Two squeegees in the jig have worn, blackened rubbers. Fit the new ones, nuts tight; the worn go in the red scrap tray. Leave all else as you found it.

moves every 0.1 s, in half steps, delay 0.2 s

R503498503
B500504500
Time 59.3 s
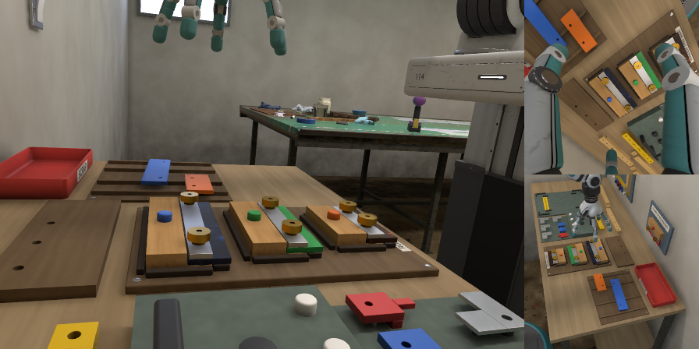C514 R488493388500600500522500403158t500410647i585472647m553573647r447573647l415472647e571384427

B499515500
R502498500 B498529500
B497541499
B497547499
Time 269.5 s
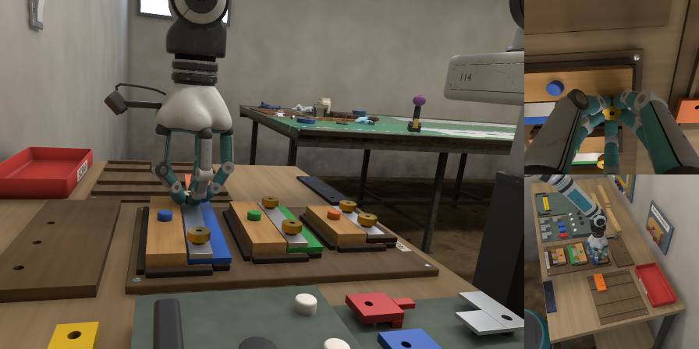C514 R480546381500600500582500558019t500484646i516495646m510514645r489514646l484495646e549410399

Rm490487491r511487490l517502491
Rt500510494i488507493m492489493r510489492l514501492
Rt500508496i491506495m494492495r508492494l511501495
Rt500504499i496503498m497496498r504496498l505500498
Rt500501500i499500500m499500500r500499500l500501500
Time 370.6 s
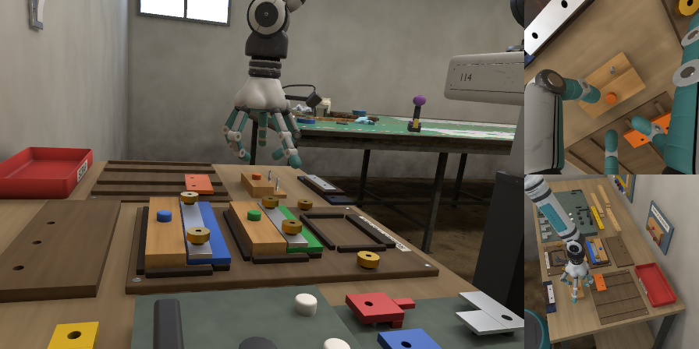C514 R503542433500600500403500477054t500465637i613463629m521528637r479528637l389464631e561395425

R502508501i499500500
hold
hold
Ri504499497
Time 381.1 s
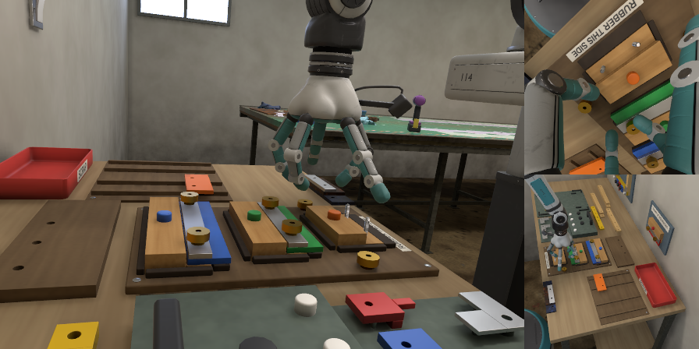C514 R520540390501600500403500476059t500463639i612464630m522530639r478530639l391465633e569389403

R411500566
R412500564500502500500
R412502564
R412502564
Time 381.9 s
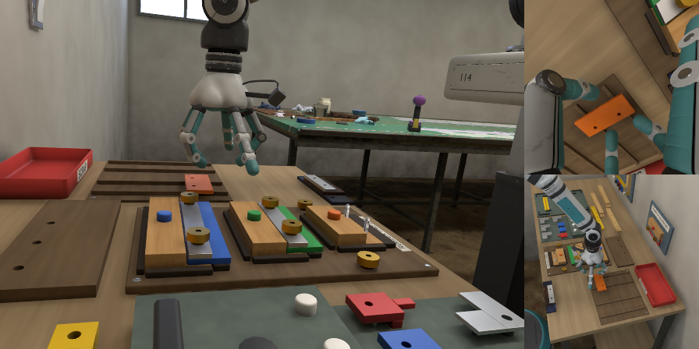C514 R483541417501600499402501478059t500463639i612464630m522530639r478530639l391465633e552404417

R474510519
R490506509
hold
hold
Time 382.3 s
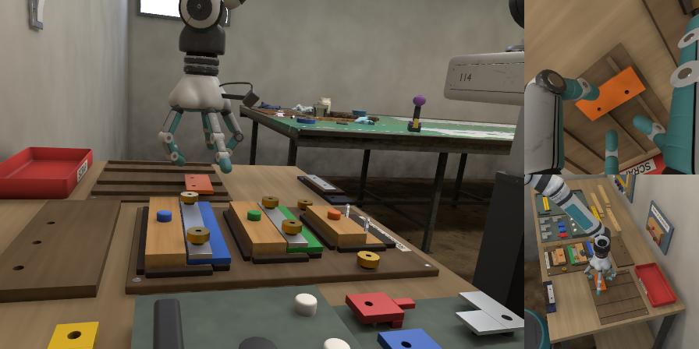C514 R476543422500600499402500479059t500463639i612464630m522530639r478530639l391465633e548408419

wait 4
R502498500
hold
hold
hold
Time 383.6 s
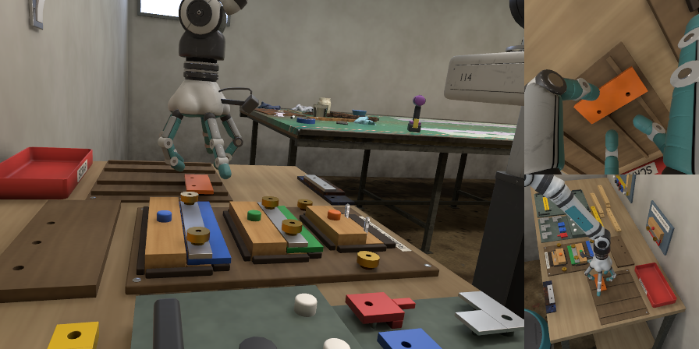C514 R476547421500600500402500479059t500463639i612464630m522530639r478530639l391465633e546411419

R502522501t500502498i501499499m499499498r501499498l496498496
R502516501t500506493m497496494r503496494
R502508501t500509494m495493494r505493494
R500504502t500510496i501500499m494492496r506492496
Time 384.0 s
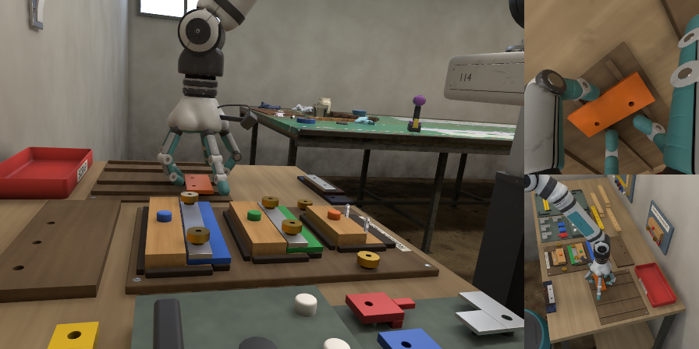C514 R476553422500600500402500479057t500464638i612464630m522529638r479530638l391465633e544415419

R502504501m497497498r502497498
R502504500t500497504m500500499r499500500
R502506500t500498502i498501502m499498498r500498498l500501500
Ri495502504l503501503
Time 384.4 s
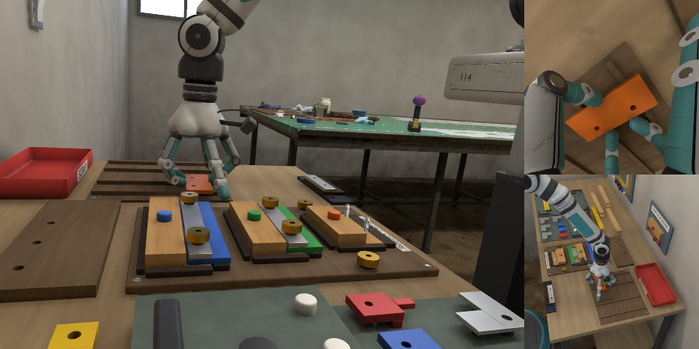C514 R476554422500600500402500479047t500470635i612464630m518526634r482526634l390464632e544415419

R502504501t500503497i494502505m499497498r502497498l505502504
Rt500505495i495502504m498497499l505501504
R504500501i498501502r502497499l504501503
R504488501l505501503
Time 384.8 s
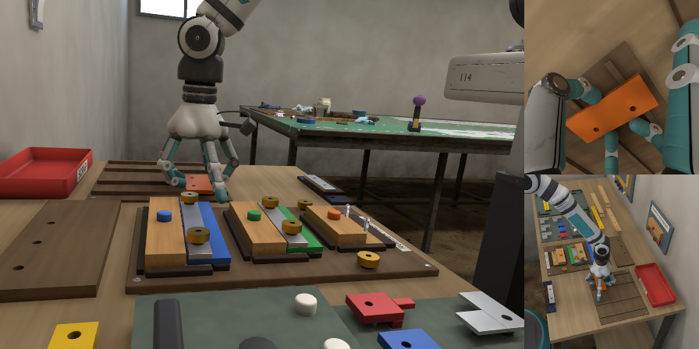C514 R476555422500600500402500479047t500467636i604466637m518525633r482525633l394466635e543415419

R502476501i501500499m499497499l503501502
R502464501m499496499l503501502
R502458500l504502503
R507458496i497501502r501496498
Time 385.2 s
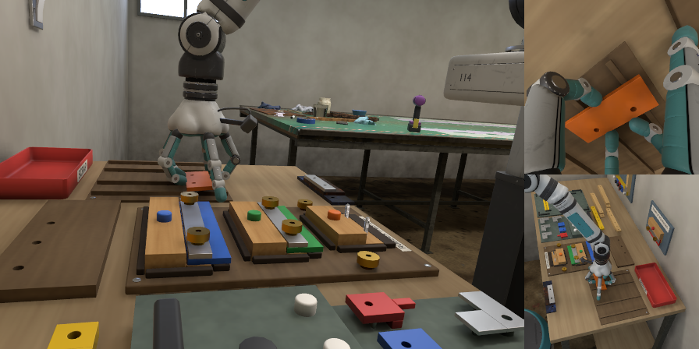C514 R476552422500600500402500479047t500468633i602467638m518525633r482525633l399467639e544414419

R515464492i496501503
R531476482500498500500
R550488470
R569494455i500500499
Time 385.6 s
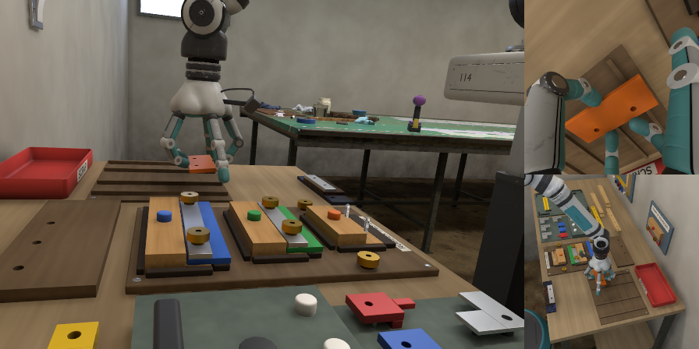C514 R478544420500600500402500479047t500468633i600468640m518525634r482525633l403469642e550406418

R582498448
R589500444500498498500
R591500443i496501502m500496498r500496499
R591500443
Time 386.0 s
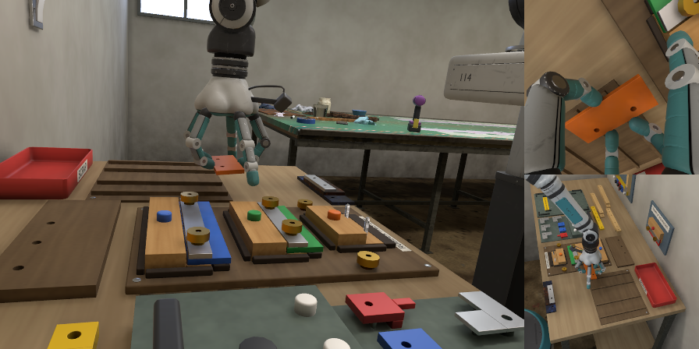C514 R493543410500600500402500478047t500468633i598468640m518525634r482525633l403469642e557398413

R591500443500498500500
R591500443
R591500443
R591500443
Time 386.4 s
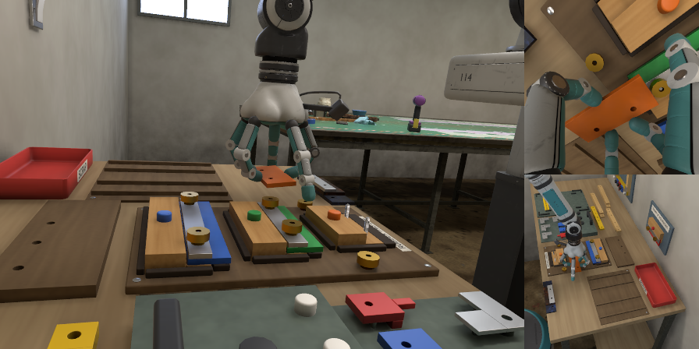C514 R510543399500600500403500477047t500468633i595469642m518525633r482525634l403469642e563393407

R587498444
R577500453500498498500
R565500462
R547502472498498500500
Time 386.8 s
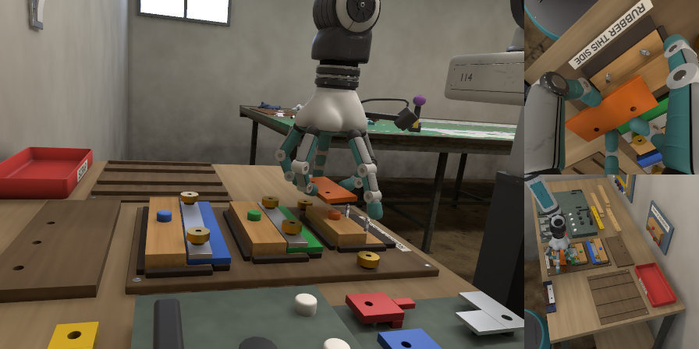C514 R530544386500600500403500477047t500468633i595469642m518525633r482525634l403469642e571389400

R533506482
R519504491
hold
hold
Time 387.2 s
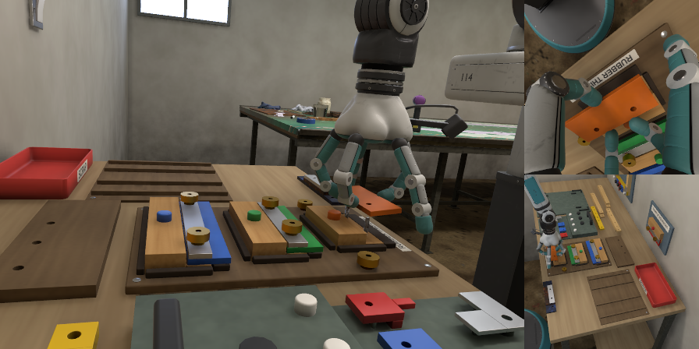C514 R541545379500600500403500475047t500468633i595469642m518525633r482525634l403469642e575387395

hold
hold
hold
R501498504
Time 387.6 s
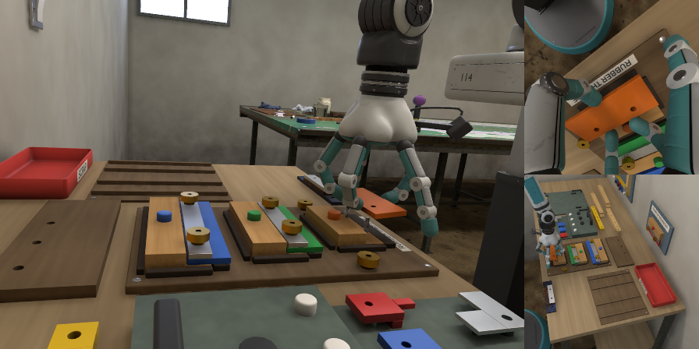C514 R541545379500600500403500475047t500468633i595469642m518525633r482525634l403469642e575387395

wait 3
R500500502
R499502502
R499504502500502500500
hold
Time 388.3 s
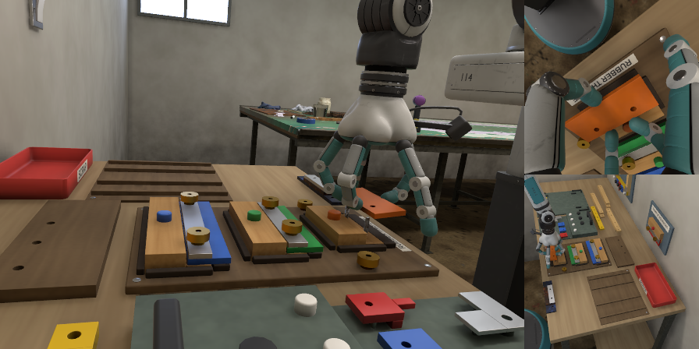C514 R541545379500600500403500475047t500468633i595469642m518525633r482525634l403469642e574388395

R500502502
R499502502
R499502502
R499502502
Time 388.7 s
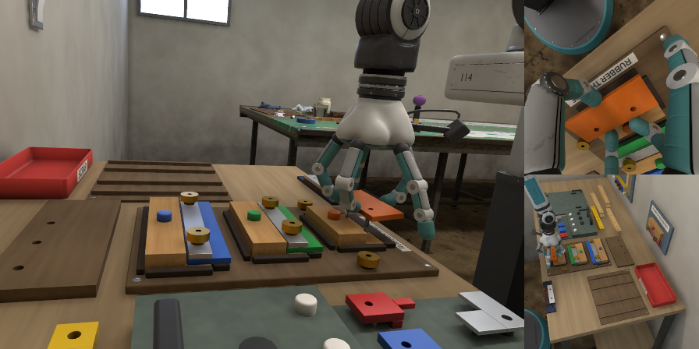C514 R541546379500600500403500476047t500468633i595469642m518525633r482525634l403469642e573388395

R498504500
R498504500
R500502502
R501502504
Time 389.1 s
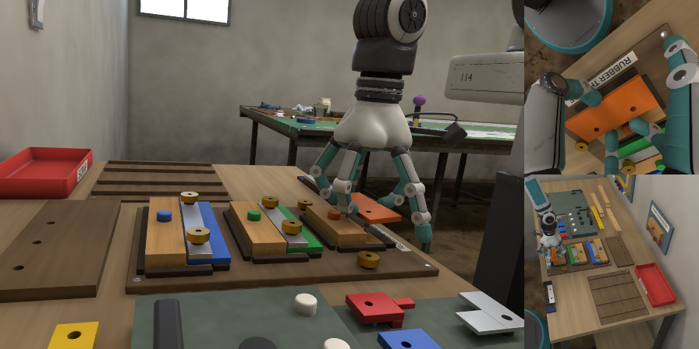C514 R540547379500600500403500476047t500468633i595469642m518525633r482525634l403469642e572389394

R503504503
R502506501
R502508501
R503508503
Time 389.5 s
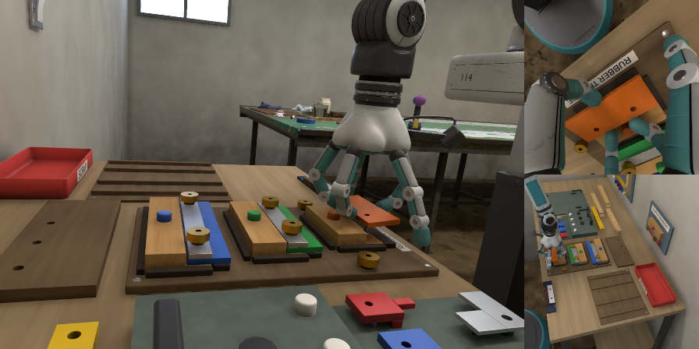C514 R540548379500600500403500476047t500468633i595469642m518525633r482525634l403469642e571390394

R503504503
hold
hold
Rt500503499m500497499r500497499
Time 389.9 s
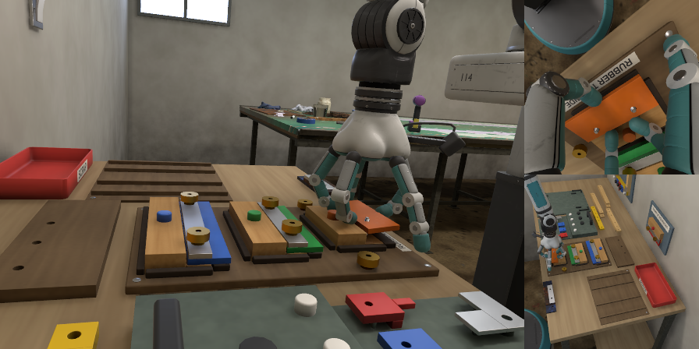C514 R540550379500600500403500476047t500468633i595469642m518525633r482525634l403469642e570391393

R500496502t500501500m500499500r500499500
Rt500500501m500501500r500501500
R500496502m501501500
R502494501t500499501r499501500
R502492501t500499501m501501500r499501500
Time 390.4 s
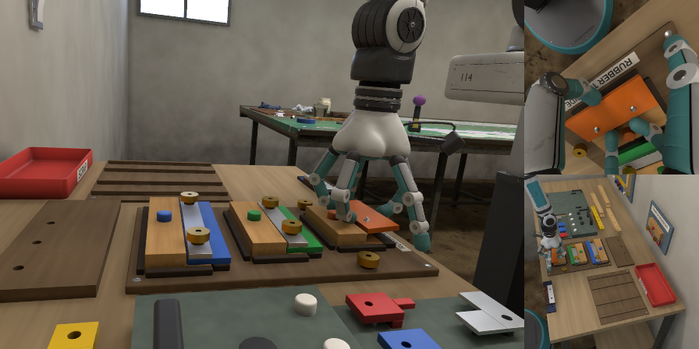C514 R540549379500600500403500476048t500467635i595469642m519526634r482526634l403469642e570391393

R503492503t500496504m502503502r498503502
R501488504t500495506i508497495m504506507r495506507l493498495
R500476502i512496492r496505507l490497493
R499466502t500498502i514495490l490496492
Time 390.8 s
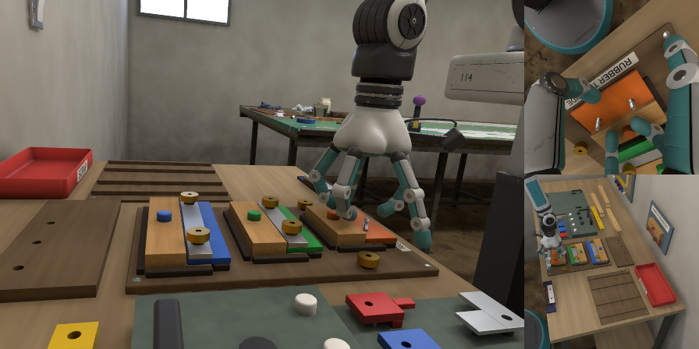C514 R540548379500600500403500476056t500464638i596469642m521529636r480529636l402469641e572390394

R492462500i511497492l491497493
R485464497i507498494l493497494
R487478499
Rt500499500i501499499
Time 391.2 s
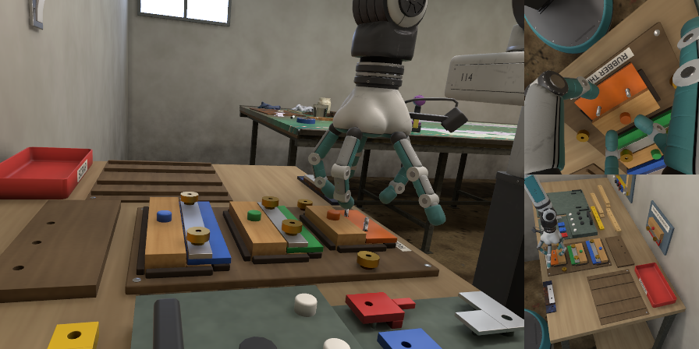C514 R538540378500600500403500476062t500462641i611464631m523532641r477532641l390464632e577385396

R500498502i504499496l499500499
Ri504499496
R501498506t500502498m498498498r501498498
R499500523t500506494m496495494r503495494
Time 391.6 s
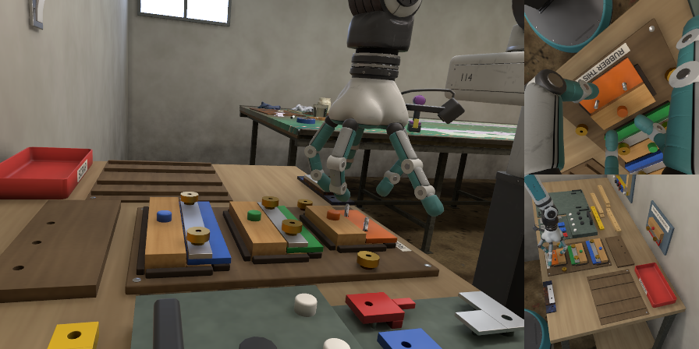C514 R537540378500600500403500476063t500461641i611464631m523532641r477532641l389464631e577385397

R498500544t500509492m495493492r505493491l498499498
R499500566t500509494m497496494r504495494
R499500581m498496497r502497497
R497500589m498496499r502497499
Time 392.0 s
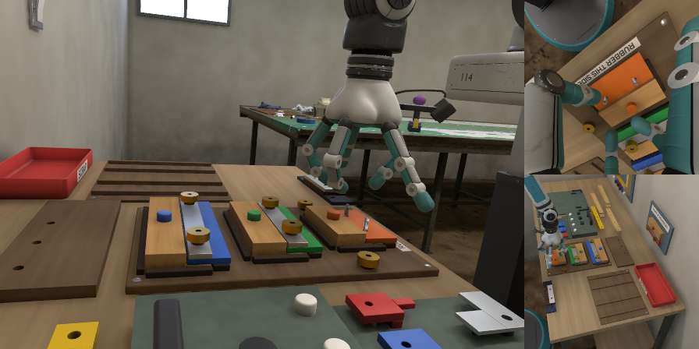C514 R537540384500600500403500476049t500468634i610465632m519527634r481526634l389464631e577385399

R498502595t500496503i503499497m499499499
R497502599t500496503i500500499m498498499r503496498l502501502
R497500599t500496500i503499497m499499500r501499500l499500499
R497500599t500503498l499500499
